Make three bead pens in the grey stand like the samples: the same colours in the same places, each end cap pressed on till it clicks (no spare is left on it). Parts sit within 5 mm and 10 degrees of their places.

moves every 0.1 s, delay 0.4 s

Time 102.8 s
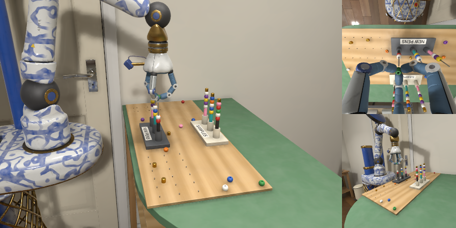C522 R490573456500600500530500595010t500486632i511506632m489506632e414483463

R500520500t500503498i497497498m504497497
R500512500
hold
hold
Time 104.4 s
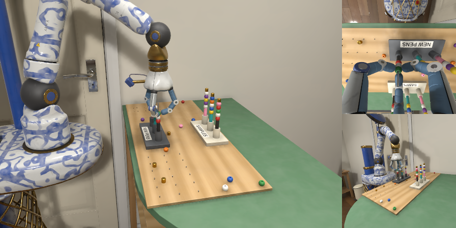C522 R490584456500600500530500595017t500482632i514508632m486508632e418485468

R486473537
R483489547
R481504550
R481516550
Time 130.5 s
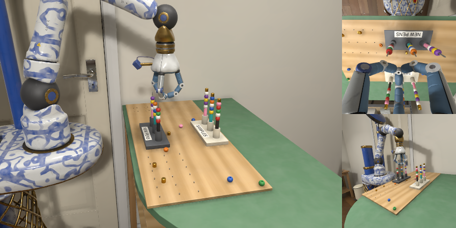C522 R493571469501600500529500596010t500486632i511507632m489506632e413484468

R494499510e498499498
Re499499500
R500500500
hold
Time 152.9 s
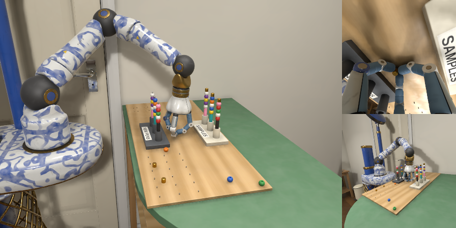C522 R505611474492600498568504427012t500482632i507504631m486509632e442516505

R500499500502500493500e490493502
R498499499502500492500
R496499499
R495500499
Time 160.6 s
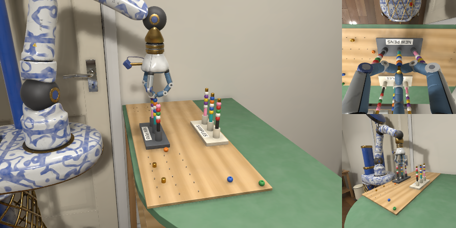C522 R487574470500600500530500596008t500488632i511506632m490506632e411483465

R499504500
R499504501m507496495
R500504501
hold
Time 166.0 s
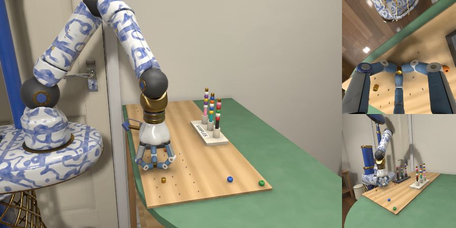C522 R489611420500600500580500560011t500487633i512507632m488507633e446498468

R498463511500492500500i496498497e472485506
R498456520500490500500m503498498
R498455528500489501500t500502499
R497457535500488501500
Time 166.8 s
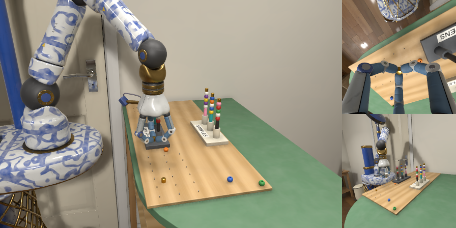C522 R488591428500600500570500571008t500488632i511506632m490506632e430489469

R496474550501488501500
R496479552501488501500
R496484553501488500500
R496492554500488500500
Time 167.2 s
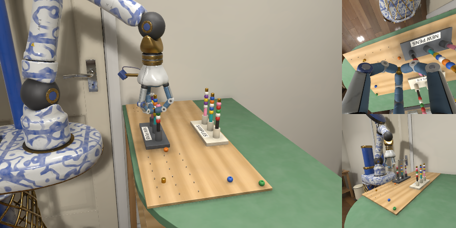C522 R487576446501600500557500582008t500488632i511506632m490506632e413483464

R496499551500489500500
R497504539501492500500
R498506525501495500500
R499504511501497500500
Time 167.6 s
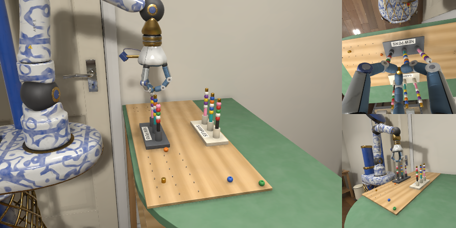C522 R485566470500600500540500592008t500488632i511506632m490506632e407482457

R499502504
hold
R500500500
R501501500
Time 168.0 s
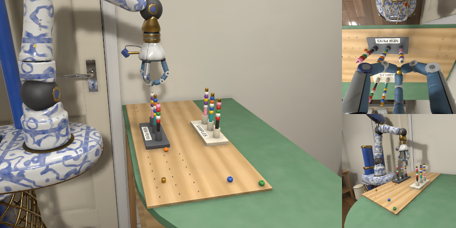C522 R483568485500600499530501595008t500488632i511506632m490506632e408483464

R501507499e500502510
R500514499e501502514
R500516500e502502512
R500513499e503502508
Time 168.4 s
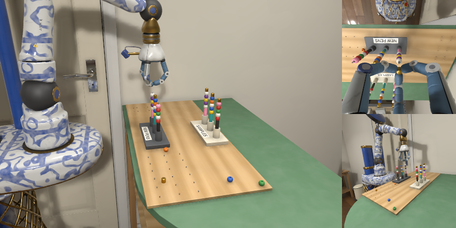C522 R483568485500600500529500596008t500488632i511506632m490506632e408483464

R500507499e502501504
R500502500500500500500e501500501
hold
hold
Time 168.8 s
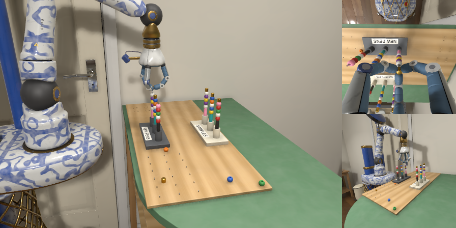C522 R483574485500600500529500596008t500488632i511506632m490506632e408484469

R500501500t500503498i496497497m505498497
R500502500t500505497i494496495m507497495
R500503500
R500503500
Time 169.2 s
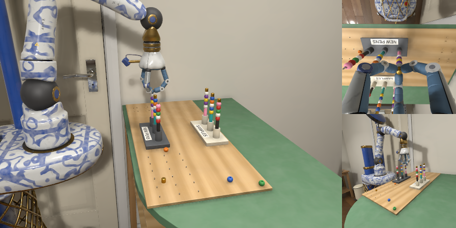C522 R483575485500600500530500596008t500488632i511506632m490506632e409484470

R500503500
R500503499
hold
hold
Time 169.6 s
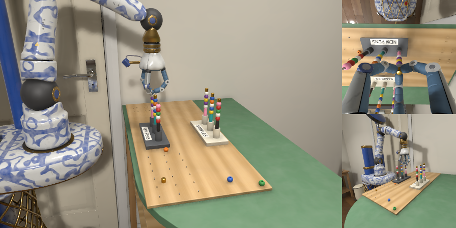C522 R483576485500600500529500596007t500489631i511506631m490505631e409484470

R500499500
R500497500
R500496500
R500495500
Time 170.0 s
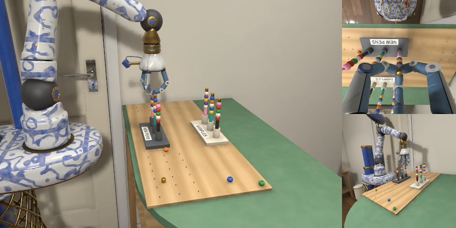C522 R483576485500600500529500596007t500489631i511506631m491505631e409484471

hold
hold
hold
R500502500t500502499i496498498m503498499
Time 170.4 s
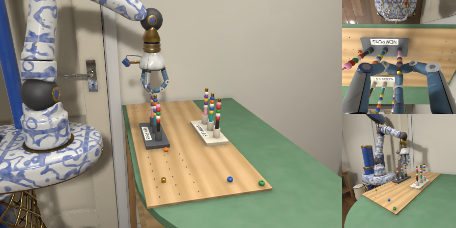C522 R483575485500600500530500596007t500489631i511506631m491505631e409484470

R499504500t500499500i499500500m501500500
Ri501500500m499500500
Rt500498499i501501499m499501499
Ri502501499m498501499
Rt500497500i502501500m498502500
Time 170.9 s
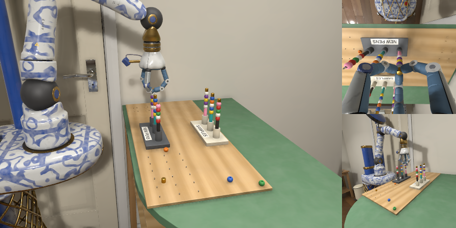C522 R483575485500600500529500596007t500488631i511506631m490505631e409484470

Rt500492501i507504501m493504501
Ri506503501m493504501
Ri504503501
R500498499t500498501m497502501
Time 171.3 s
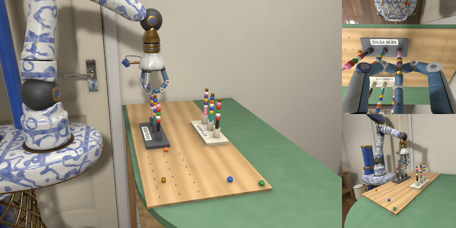C522 R483576485500600500529500596011t500486631i513507631m489506631e409484470

R500490499
R501480497
R503475485
R504476470500499500500
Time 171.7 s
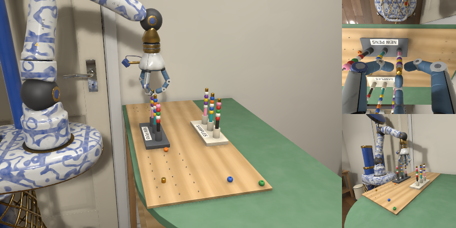C522 R483576485500600500529500596026t500479632i519510632m482510632e409484469

R506489456
R507504449500499501500
R508515448
R508519448499499500500e512504519
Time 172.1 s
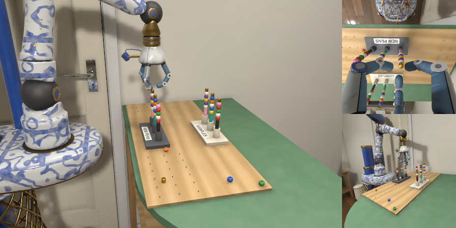C522 R484568481500600500529500596027t500478633i519511632m481511633e408482461

R507522448499498500500e519506522
R507524449e526508520
R508525450499499500500e532510514
R507526451499499499500e535511508
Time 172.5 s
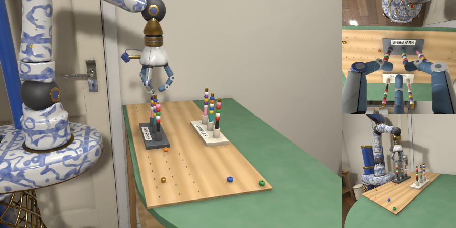C522 R487569463500600501528499596027t500478633i519511632m481511633e409482460

R507527451500499499500e538513502
R507528451500499499500e540515496
R507529452499498500500
R507530453
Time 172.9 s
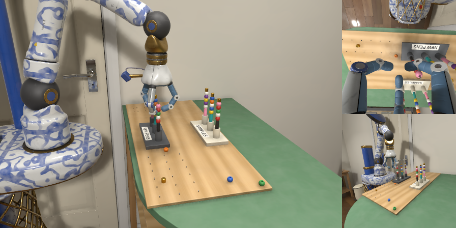C522 R490578441499600500526500597027t500478633i519511632m481511633e420486468

R507530455
R507529458499499499500
R505524470e525517484
R503518482e517512491
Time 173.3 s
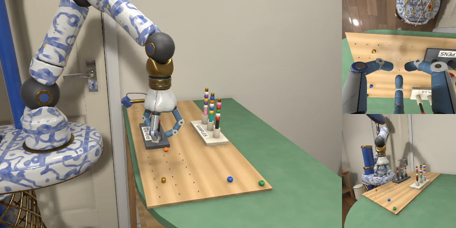C522 R493590421499600501524499597027t500478633i519511632m481511633e437492467

R502509492e508506496
Re502501498
hold
hold
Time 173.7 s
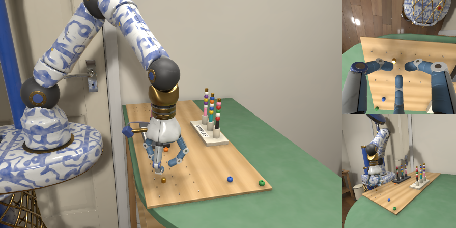C522 R496604403499600500523500597027t500478633i519511632m481511633e452501458

hold
hold
R500508500t500506500i496498500m504497500
R499516500
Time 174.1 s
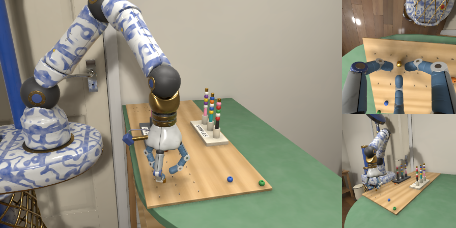C522 R496605402500600500523500597027t500478633i519511632m481511633e453501457

R499516500i496498500m504497500
R500510500t500504500i496497500m505498500
R500505500t500504500i496497500m505498500
Rt500504500i496497500m505498500
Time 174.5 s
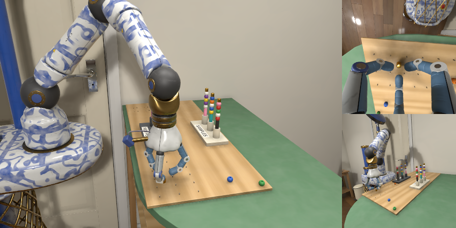C522 R496608402500600500523500597021t500482633i516510632m484509633e454502457

Rt500504500i496498500m504497500
R500499500t500500499i499500500m502498500
R500494501t500501498i497499498m503498498
R499488504t500503497i495497496m505497496
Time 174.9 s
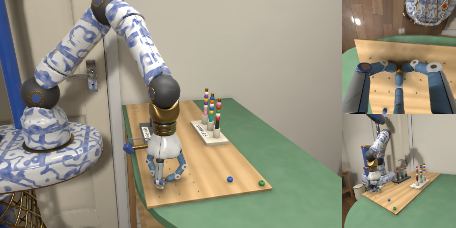C522 R496611402500600500523500597012t500486633i513507632m488507633e455504456

R498479513e487490512
R497473524501501500500e480486518
R497469533
R496467538500501500500
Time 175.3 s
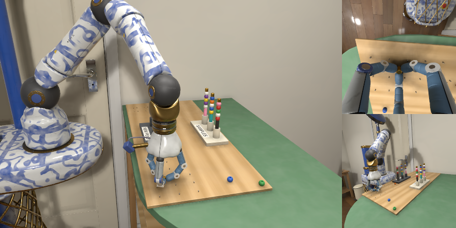C522 R496609402500600500523500597009t500487632i511506632m490506633e454502457

R496466540500502500500
R496466542
R496467542500502501500e465486511
R496467542e466488508
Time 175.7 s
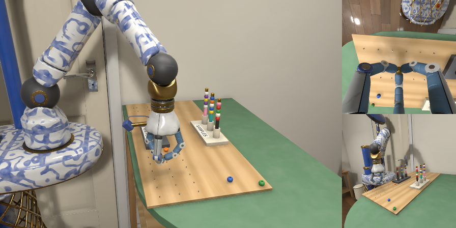C522 R494596415501600500524500597008t500488632i511506632m490506632e442495465

R496468543501502501500e467489503
R496469543
R496471542
R497474539500501500500
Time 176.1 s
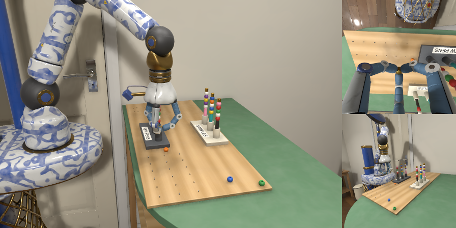C522 R493584430500600499526501596008t500488632i511506632m490506632e430489468

R498482531500502500500
R498491521
R499497511
hold
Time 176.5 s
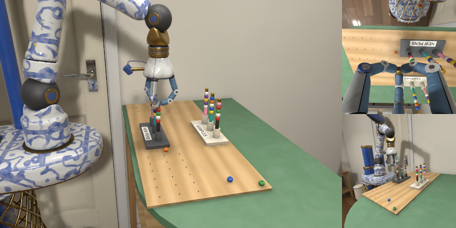C522 R491571448500600500528500596008t500488632i511506632m490506632e417485467

hold
hold
R500508500
R500516500e506503511
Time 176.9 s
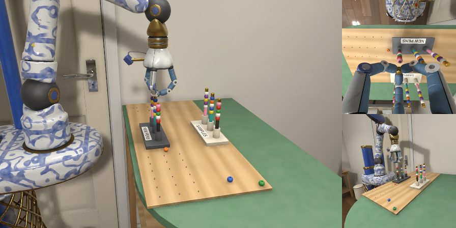C522 R490568456500600500530500596008t500488632i511506632m490506632e412484465

R500517500t500503499i497497498
R500513500
R500508500
hold
hold
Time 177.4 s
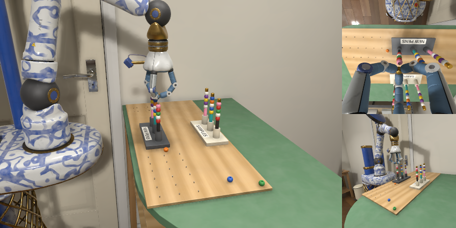C522 R490571456500600500529500596008t500488632i511506632m490506632e413484467

hold
R500500500t500505498i494496496m507496495
R500502500t500506497i493495495m508495494
R499503500
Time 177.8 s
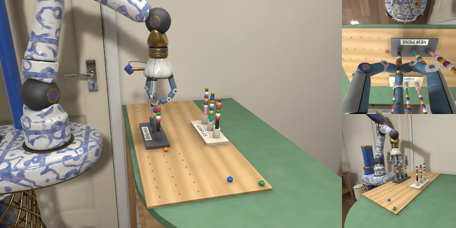C522 R490575456500600500529500596008t500488633i511506632m490506632e415485469

R500503500i492496495
R500503500
R500504500
hold
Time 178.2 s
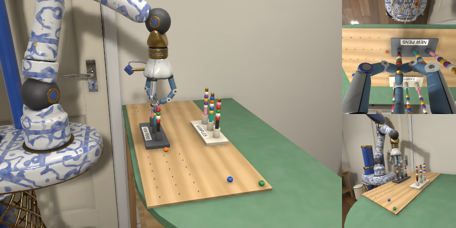C522 R490575456500600500529500596007t500488633i511505632m491506632e415485469

R500502500
R500499500m506496497
R500497500
R500496500
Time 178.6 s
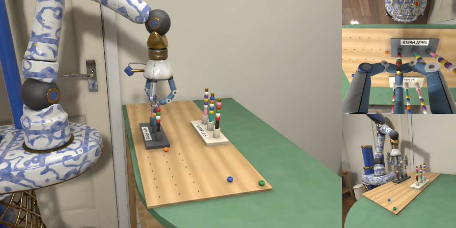C522 R490576456500600500529500596006t500488632i511505631m491505631e415485470

R500495500
hold
hold
hold
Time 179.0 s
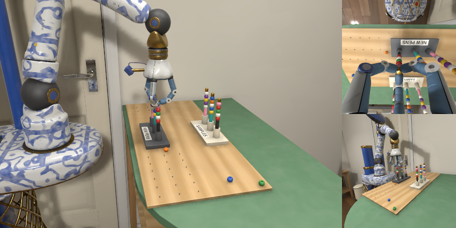C522 R490575456500600500529500596007t500488633i511505632m491505632e415485469

R500501500t500503498i496498498m503498498
R500503500t500500499i499500500m501500500
Rt500499500i501500500m499500500
Rt500498500i501501500m499501500
Rt500498499i502501499m498501499
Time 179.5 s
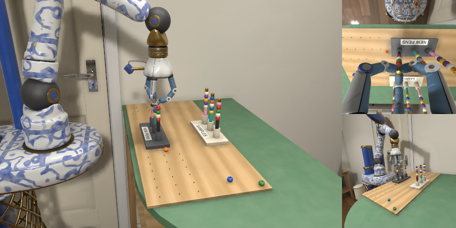C522 R490575456500600500529500596007t500488633i511505632m491505632e415485469

Rt500497499i502502499m498501499
R500496500m498501500
R500491500i501501500m498501500
R500489499m498501501
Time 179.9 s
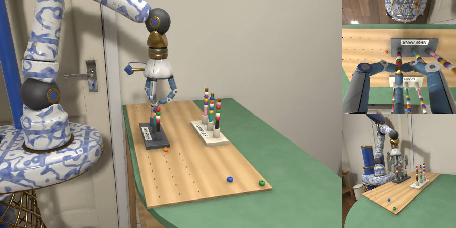C522 R490575456500600500529500596011t500486633i513506633m489506632e415485469

R500491500
R500495500i500501501
hold
hold
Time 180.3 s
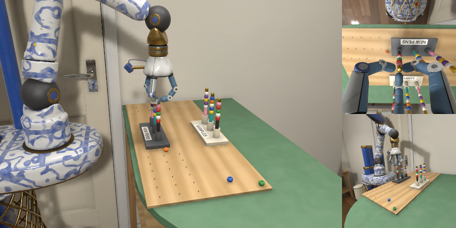C522 R490572456500600500529500596015t500483632i514508632m487508632e414484467

hold
Rt500505500i496497500m504498500
hold
R500501500t500505500i496497500m504498500
Rt500502499i496498498m503498498
R500501500t500507495i490494492m509494493
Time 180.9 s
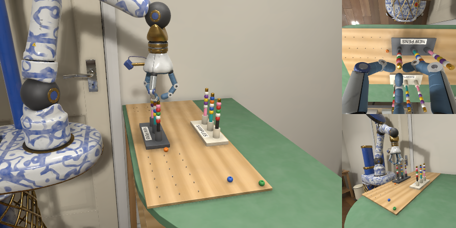C522 R490571456500600500529500596016t500483632i514508633m486508632e413484467

Rt500501499i497499498m502499499
R500501500t500504498i494497497m505497497
R500501500t500498503i502502503m498502503
R500503500
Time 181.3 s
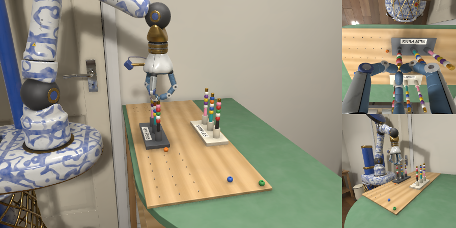C522 R490572456500600500529500596005t500489632i509505632m491505631e413484467

R500505500
R500507500t500499500
R500508500i501501501
R500510500t500499501
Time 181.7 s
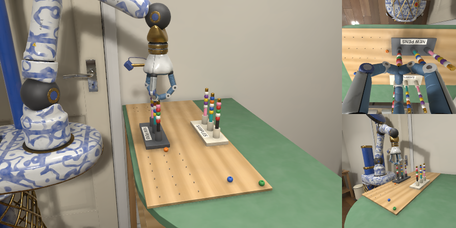C522 R490572456500600500529500596001t500491632i507504631m492504631e414484467

R500512500t500499502i502501502
Rt500500501i499500501m501499500e504503508
R499511501t500504499i494497497m507496497
Rt500509496i488493492m512492492
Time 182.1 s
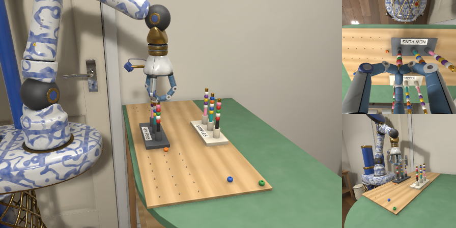C522 R490573456500600500529500596003t500490631i508504631m491505631e414484468

Rt500513493i483490487m518489486
Rm516491488
Rt500510495i485491490m515492489
R500508500t500509495i486492490m514492490
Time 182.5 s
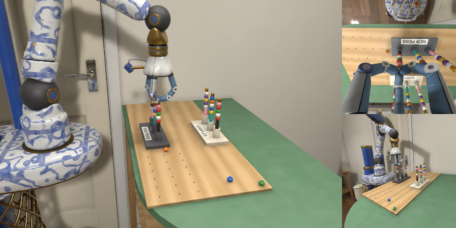C522 R490574456501600500529500596001t500491628i507504628m493505628e415485469

R500501500t500504498i491495495m508495494
R500493500t500494502i503502501m497502501
R500491500t500487505i511507504m488507504
R499492500t500487504i512508504m488508504
R500496500t500491502
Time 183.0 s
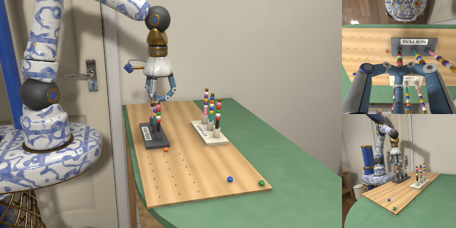C522 R490574456500600500529500596000t500493628i506503628m494503628e414485469

R500497500
R500497500i502501501
hold
hold
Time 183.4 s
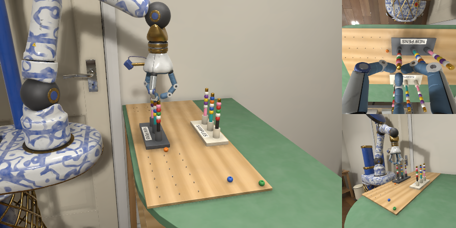C522 R490571456500600500529500596020t500481633i515509631m484509632e413484467

R500500500
hold
hold
hold
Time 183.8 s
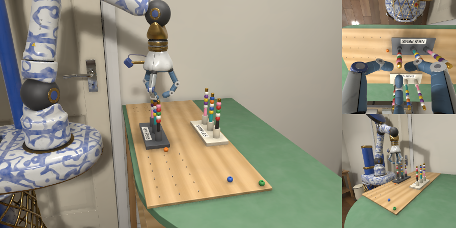C522 R490570456500600500529500596026t500479632i518511633m482511633e413484467

hold
hold
hold
hold
